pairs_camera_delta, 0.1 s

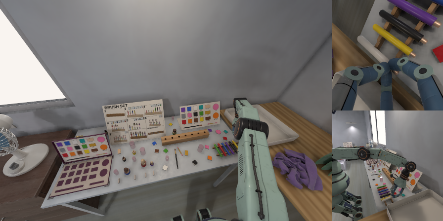R 533 195 803, 11 98 17, -16 -15 97, 2, tips 0 -4 145, 11 3 146, -10 4 146. Base. Camera 730, 0 -75 -67

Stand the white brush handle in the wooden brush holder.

position x=-18 y=-5 z=-4 rotation rx=+3.0 ry=-0.1 rz=-1.4 grip=-2 thumb thumb_x=+0 thumb_y=+4 thumb_z=-2 index index_x=-12 index_y=-4 index_z=-6 middle middle_x=+11 middle_y=-4 middle_z=-6
